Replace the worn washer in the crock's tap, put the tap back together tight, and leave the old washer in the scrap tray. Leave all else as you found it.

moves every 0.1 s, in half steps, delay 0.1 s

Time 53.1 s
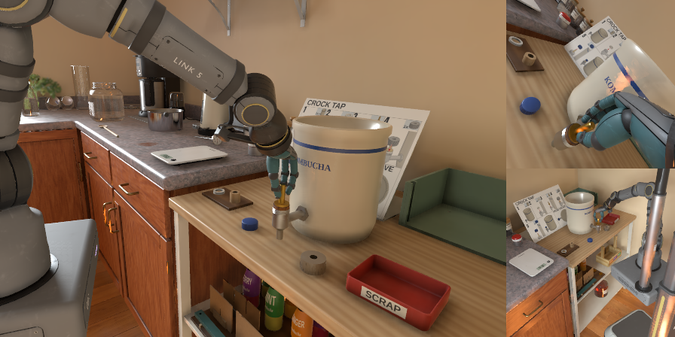C516 R516554398504600505560494580013t513526605i520552605m505552605e436476345

Rt500505500i500495500m500495500
Rt500500499i500494500m500499500
Rt500503499i500498499m500498499
Rt501508498i499498499m500496498
Rt501512496i499498498m499495497
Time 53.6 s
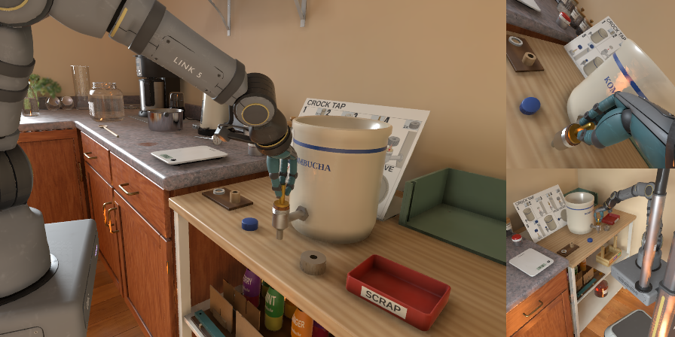C516 R516553398504600505560494580006t513528605i520546606m506549606e436476345

R502496499t501509497m499496498
R500488500
R500472500i499496499
R500454500t500507498
R494446515
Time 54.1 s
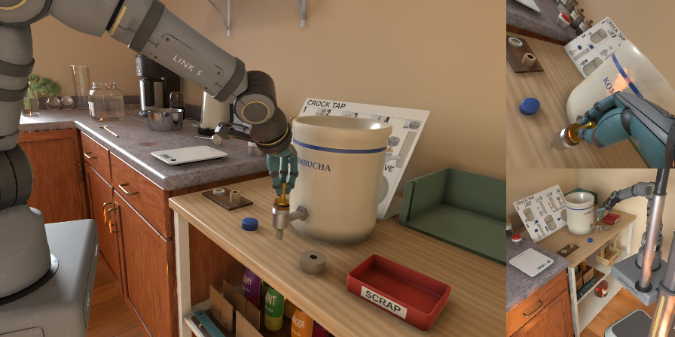C516 R516552398503600505560494580004t513531604i520547605m505548605e435476345

R481452544
R465472579t500509497i499496498m500495498
R451496607t501510497i499495498m500494498
R445516619
R443528623m500494497
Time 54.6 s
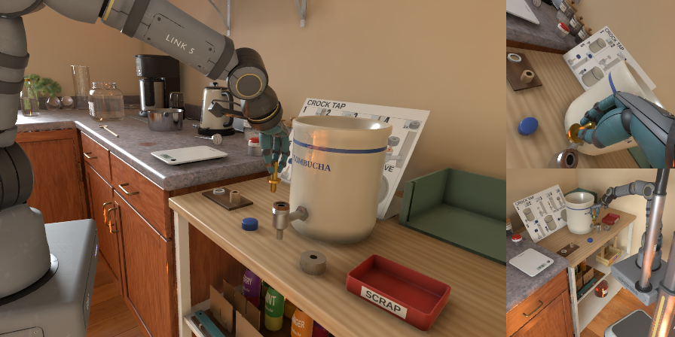C516 R511544409503600505560494580004t513531604i520547605m505548605e430473350

R443536623
R443540623
R445544622
R445548619
R450546606
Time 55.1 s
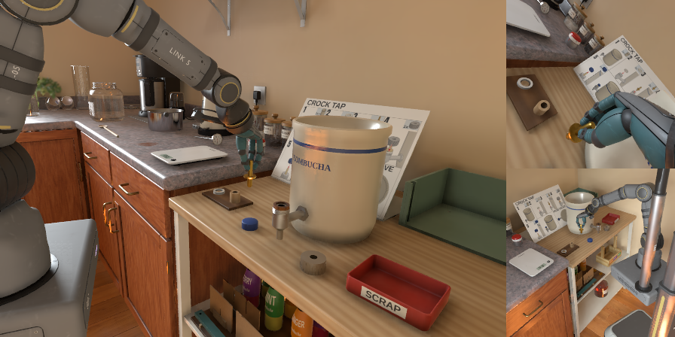C516 R499552435503600504560495580004t513531604i520547605m505548605e433474360

R458540584
R474528555t500511496
R486514528
hold
R500500500
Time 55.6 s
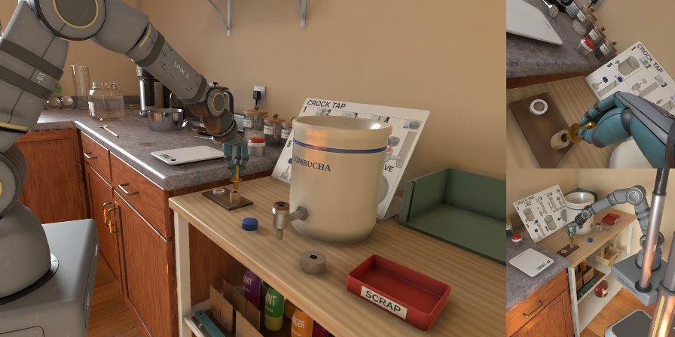C516 R491560451503600504560494580004t513531604i520547605m505548605e434478371

hold
hold
R499502496499500496500
R496508495497500492500
R496520495
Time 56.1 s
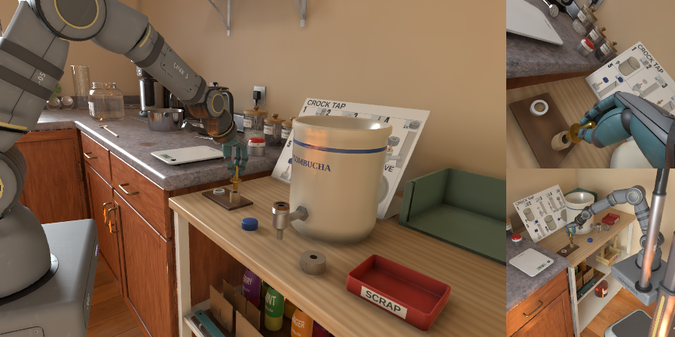C516 R491560451505600504560494580004t513531604i520547605m505548605e434478371

R498532497499500496500
R500538497
R502536499
R502526499
hold
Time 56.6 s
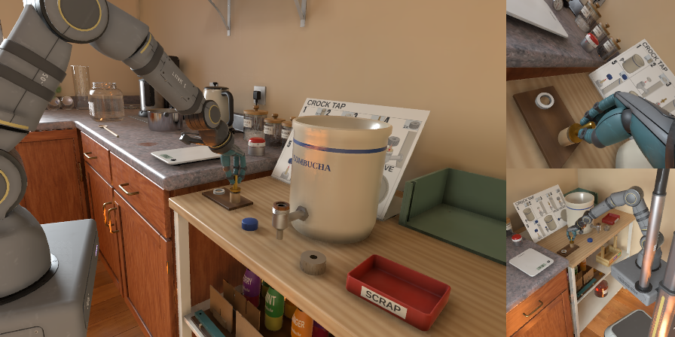C516 R490567451507600504560493580004t513531604i520547605m505548605e434478375

hold
Rt499510497
hold
Rt499507498i499496499m500496498
Rt500503499i500499499m500499499
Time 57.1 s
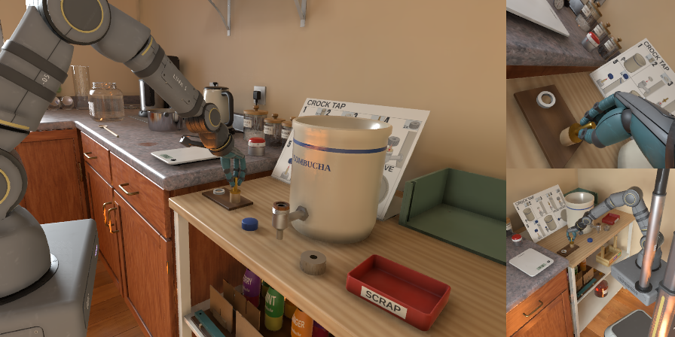C516 R490568451507600504560492580004t512531604i520546605m505548605e434479375

R500500497500498500500t501500500i500501500m500501500
Rt501499500i500502500m500501500
Rt501498500i500502500m500501500
R502500499500498500500t500497500i500503500m500502500
R500498500t500494500i500507500m500506500
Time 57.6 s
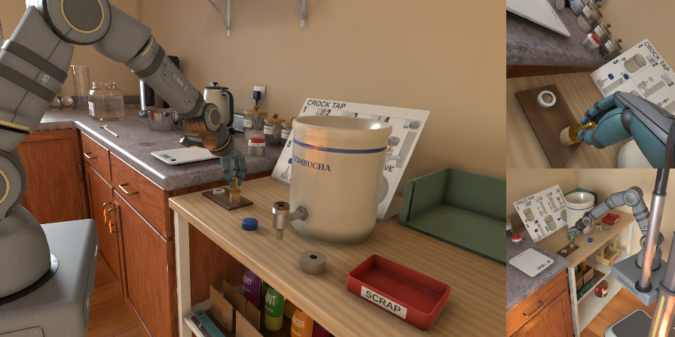C516 R490568451507600504559493580008t513529605i520549605m505550606e434479375

R502492499502498503500t500489500i500512500m500511500
R502482499505498506500t500485500i500515500m500514500
R503466498t500488500i500512500m500512500
R504454495
R511444472500502503500i500503500
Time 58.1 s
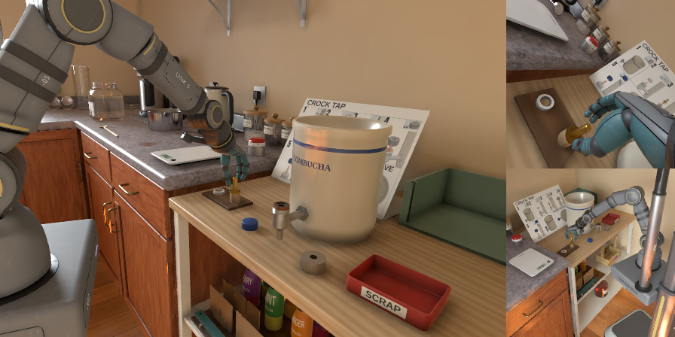C516 R490565451505600506558492581039t513513605i520565605m505566606e436479372

R524444442497506502500t500498500
R538450408495508504500
R548460388
R554470376497506502500
R556478372497506502500
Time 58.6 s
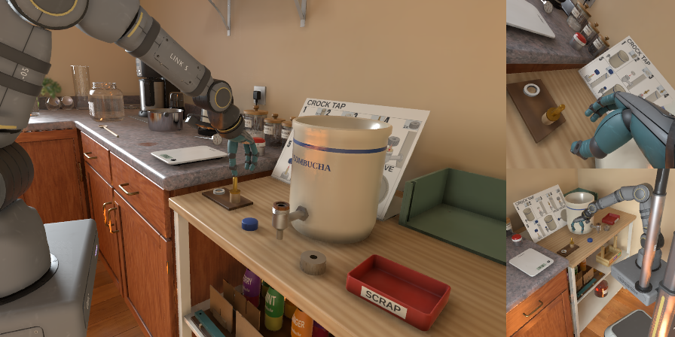C516 R497554436504600504561495579044t513511605i520567605m505568606e433475362

R558486371497506502500
R558492371498506504500
R562500373498506504500e510506450
R562506380497506502500e519512453
R556512402495506504500
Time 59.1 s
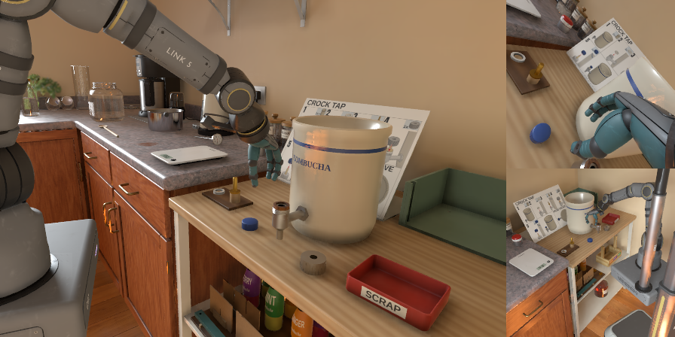C516 R509552410502600502565497576044t513511605i520567605m505568606e432474351

R545514431
R528512461497504502500
hold
hold
hold
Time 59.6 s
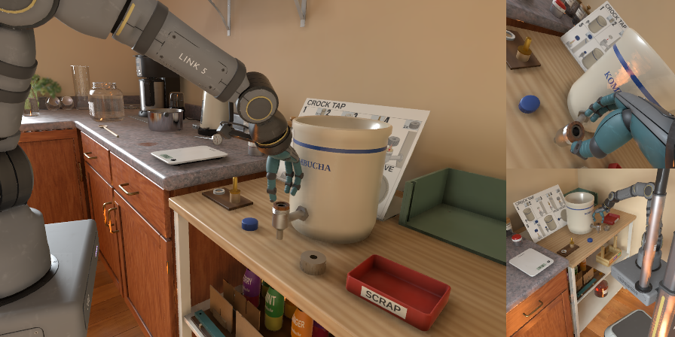C516 R516555398500600500567500574044t513511605i520567605m505568606e436476346

hold
hold
hold
R500498503
hold
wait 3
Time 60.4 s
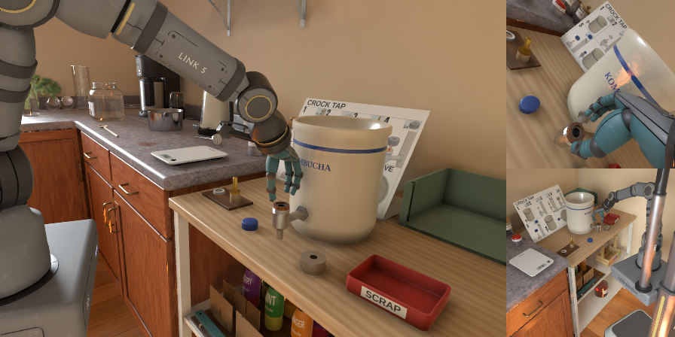C516 R516554398500600500567500574044t513511605i520567605m505568606e436476346

R503514500
R503528500
R503536500
R502534499
hold
R500510500
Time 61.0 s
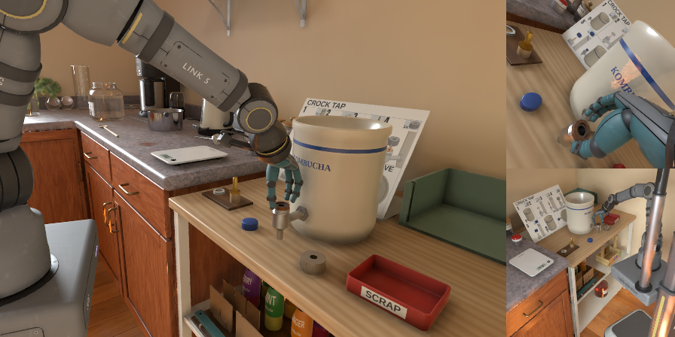C516 R516559398500600500567500574044t513511605i520567605m505568606e439478345

hold
hold
hold
Rt500506500i500495500m500494500
hold
Ri500495500m500494500
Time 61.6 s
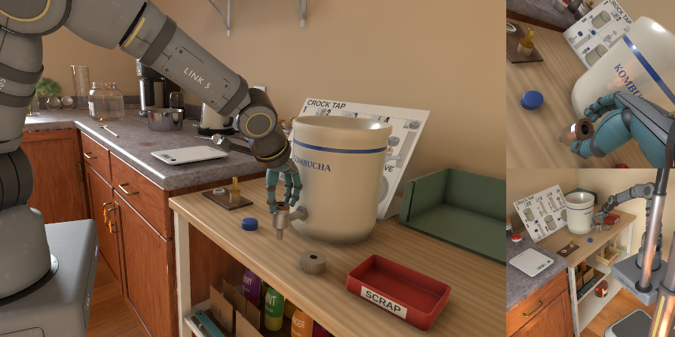C516 R516561398500600500567500574039t513513605i520565605m505565606e439478345

Rt500505500i500495500m500494500
Rt500505500i500495500m500494500
Ri500495500m500494500
Rt500499500i500495500m500500499
Rt500504499i499499500m500498499
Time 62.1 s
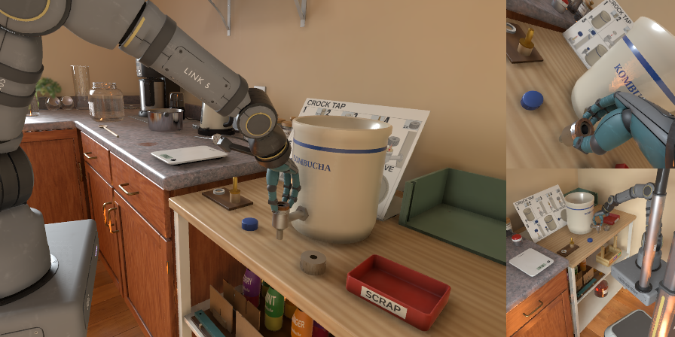C516 R516561398500600500567500574028t513517605i520558606m505558606e439478345

Rt501509498i499498499m500496498
Rt501510498
R502498499i500497499
R502494499m500495499
R502488499
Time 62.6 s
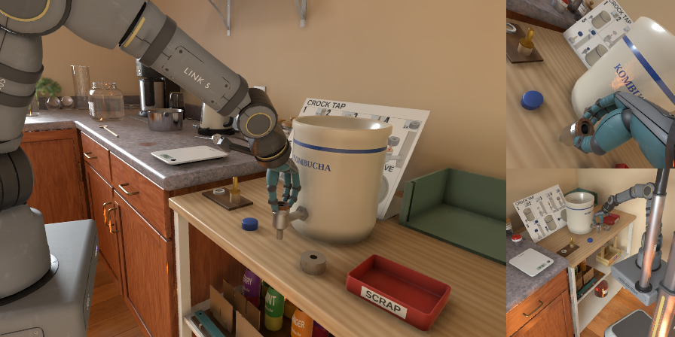C516 R516561398500600500567500574027t513519604i520558605m505558605e439478345

R500480500
R507476492500508500500
R520474480500522500500
R539480463500534500500
R558490444500542500500t500509498i499496499
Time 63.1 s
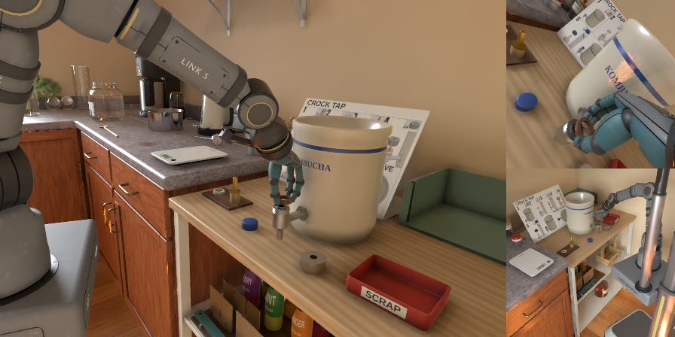C516 R518556397500600500572500569027t513519604i520558605m505558606e437477346

R573504427500542500500
R583516417500540500500m500494498
R587524416500538500500
R589532415499536498500t500511498i499495499
R588536418499536498500
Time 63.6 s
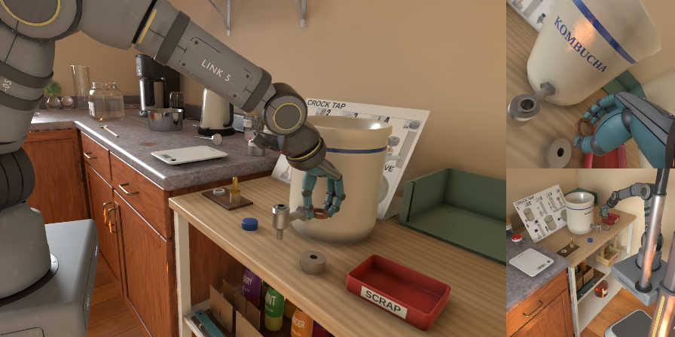C516 R534558381499600500589500546026t513519604i520558605m505558605e442479347

R588540418499536498500
R588542424500538500500
R587544429499540498500
R578540441500538497500
R563534457500534497500
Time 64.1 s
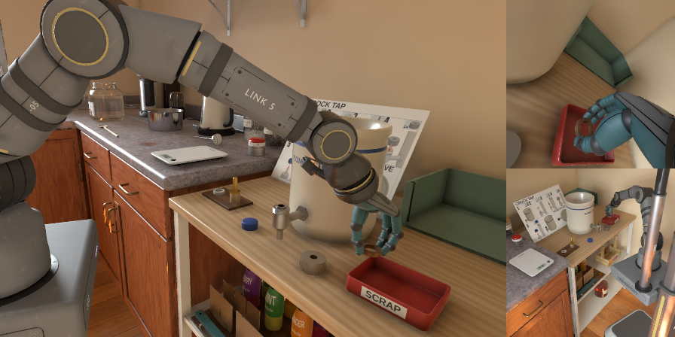C516 R553567365499600500598501519026t513519604i520558605m505558606e455489348

R542524476500526497500
R522512489499516498500
hold
hold
hold
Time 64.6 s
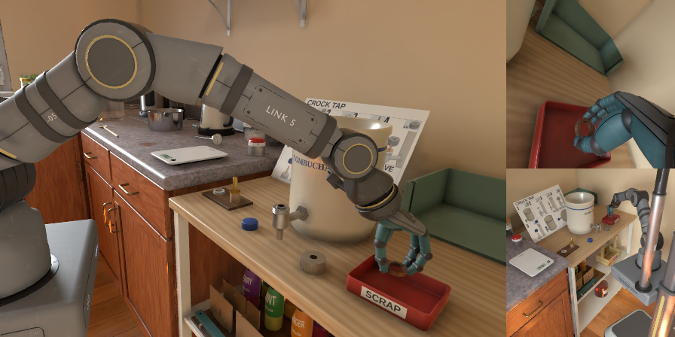C516 R560571361500600500600500505026t513519604i520558605m505558606e461496352

R499520496
R498540491
R498556491
R499552496
R499538498
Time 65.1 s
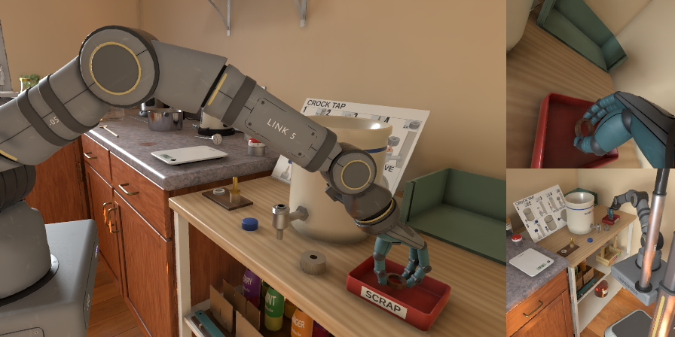C516 R560577360500600500600500505026t513519604i520558605m505558606e462498352

hold
hold
hold
Rt500509498i500496499m500495498
R499506498501498502500t500503500i500499500m500498500
Rt500499500i500501500m500501500
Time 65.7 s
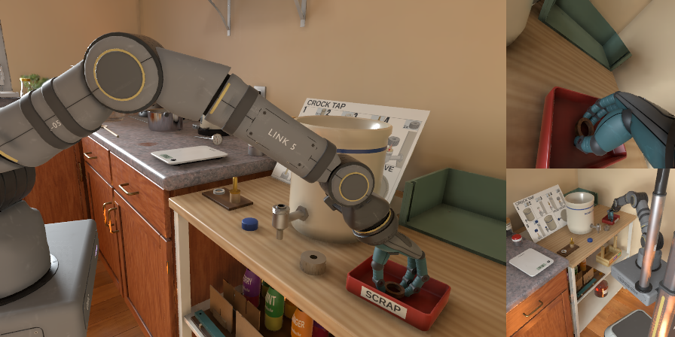C516 R560580360501600500600499505026t513519604i520558605m505558605e463499352

Rt500498500i500501500m500501500
R500506500500498500500t500498500i500502500m500502500
R500504500t500497500i500503500m500503500
R500494500t500495500i500505500m500507500
R498480501500498500500t499494500i500505500m500507500
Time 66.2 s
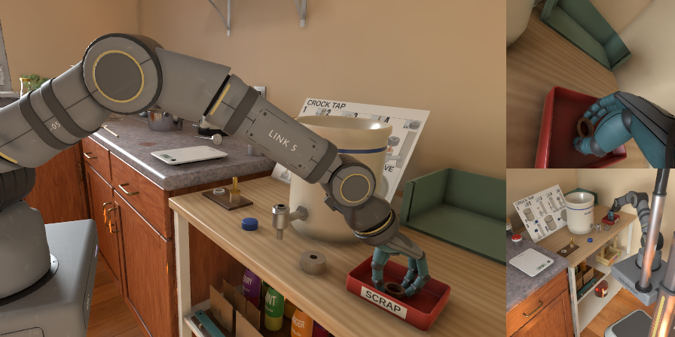C516 R560580360500600500600500506031t513517604i520561605m505560605e463500351

R496456501m500507500
R491438502t500499500i500501500m500501500
R477432503t500501500
R465442507m500498500
R468462504t500501500
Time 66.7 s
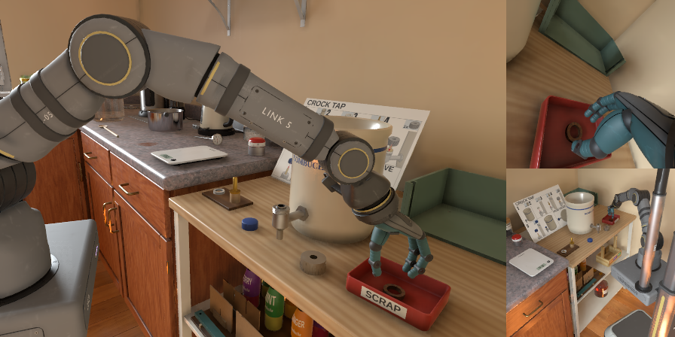C516 R558570360501600500600499507040t513513604i520565605m505566605e460495351

R482482503
hold
R500500500
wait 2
Rt500498501i499503501m500496498
Rt500491501i497511501m499483489
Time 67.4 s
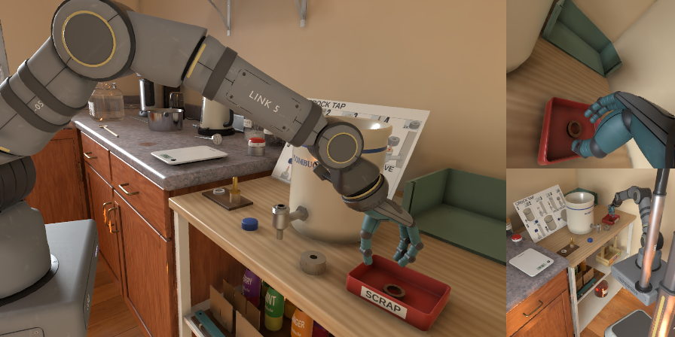C516 R554567361500600500600500507039t513513604i520565605m505565605e456490351

Rt500482500i495519500m499476476
Rt500480498i495519498m500477465
Rt500485498i495512497m501488470
Ri497505498
hold
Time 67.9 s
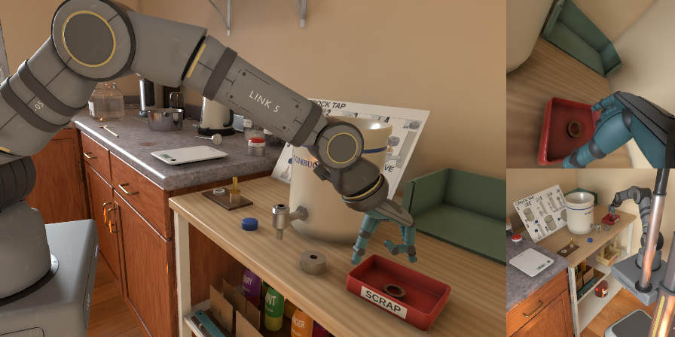C516 R554567361500600500600500507058t513491604i514587605m505537567e456490351

Rm500500497
hold
R498498501t500502501i500497501m500500499
R489496506500498500500t500507501i500492497
R476494515500494500500t500510498i500488491
R451490532500490500500t500511494i500489488
R431486548500486500500i500491489
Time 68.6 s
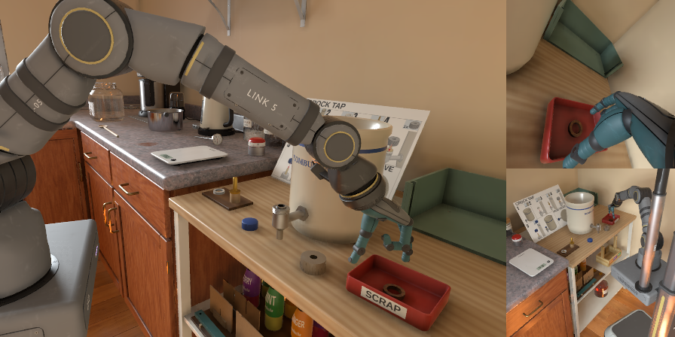C516 R553567361501600500600499508049t512495604i513576603m505537562e455489351

R414480565500482500500t501504495i500497494
R405476577498480501500t497498492i500497497
R404472585500478503500i500499499
R405472590500478503500t499500488
R407472593501478502500t499502493
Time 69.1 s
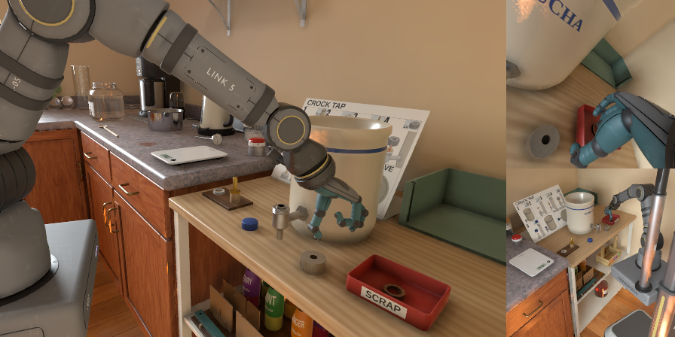C516 R536563375501600500598499521033t514507598i513568591m505537562e442479353

R410474596501478502500t500504495
R414474598501480502500t500502499i500499500
R418474600500480500500t500502501i500496500m500500499
R420476603500480500500t500499500i500499500m500500501
R421478605500480500500t500501499i500501500m500500501
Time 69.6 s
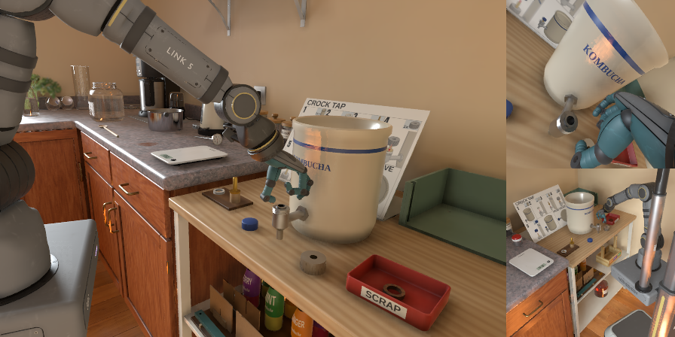C516 R516557395501600500594499535029t513510592i513567591m505537562e429473357

R424482608500480503500
R426486608501480502500
R429490612501478502500m500500499
R432494612500478500500
R434500615500476500500
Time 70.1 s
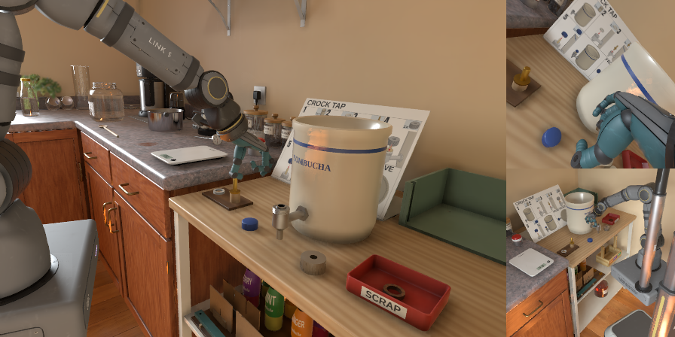C516 R500553417500600500587500549028t513511591i513567591m505537563e422471360

R435506617500476500500
R440516616501476502500
R445526617501476502500
R451542615501476502500
R457554613500474500500
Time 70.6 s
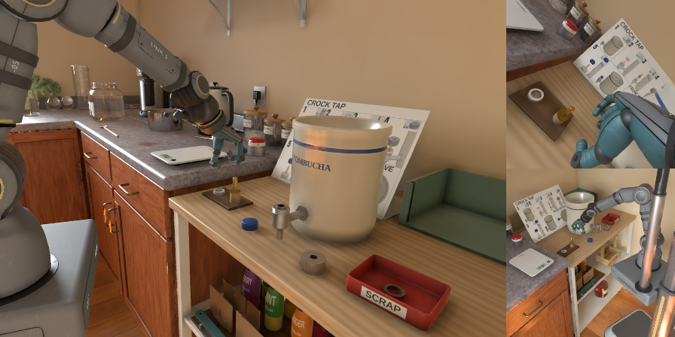C516 R486555442500600500577500563028t513511591i513567591m505537562e425473367

R466570604502474499500
R476578591502474499500
R486576568503480500500
R493562548501484502500
R499546528500490500500
